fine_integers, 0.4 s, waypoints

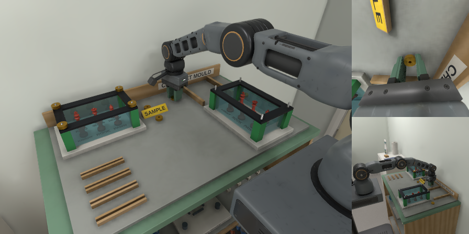R 696 16 31, 1 0 -100, 97 26 1, 25. Base. Camera 11 418 495, 70 -41 -58, -52 -85 -1
69583,1554,3136,19096,24901,121,2518,0,0,0

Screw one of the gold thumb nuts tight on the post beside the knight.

69583,1554,4336,19116,24872,165,63,9,0,-3
